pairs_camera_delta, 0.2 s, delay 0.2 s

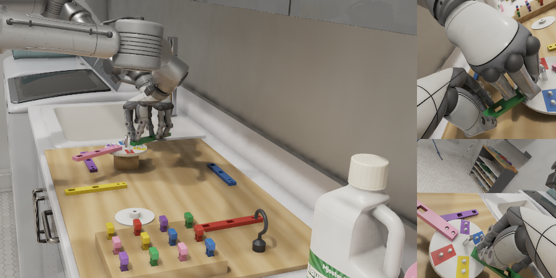R -212 -9 1497, -7 96 28, -82 -22 53, 0, tips 18 44 134, 25 54 135, 7 53 134, -11 45 65. L -160 -17 1565, -4 97 25, -78 -19 59, 17, tips 16 -34 135, 25 -67 135, 7 -67 135, -11 -47 60. Base. Camera 541, 4 -95 -30

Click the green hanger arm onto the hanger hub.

R: position x=-2 y=+18 z=+5 rotation rx=-0.1 ry=+0.3 rz=+0.2 thumb thumb_x=+1 thumb_y=+13 thumb_z=-5 index index_x=-2 index_y=-6 index_z=-3 middle middle_x=+0 middle_y=-4 middle_z=-2 ring ring_x=+0 ring_y=+2 ring_z=-3 | L: position x=+0 y=+2 z=+0 rotation rx=-0.1 ry=-0.1 rz=+0.5 grip=-15 thumb thumb_x=-2 thumb_y=-17 thumb_z=-5 index index_x=-1 index_y=+8 index_z=-3 middle middle_x=-1 middle_y=+7 middle_z=-3 ring ring_x=+0 ring_y=+0 ring_z=+0 | base forward=+0 left=+0 turn_left=+0.0
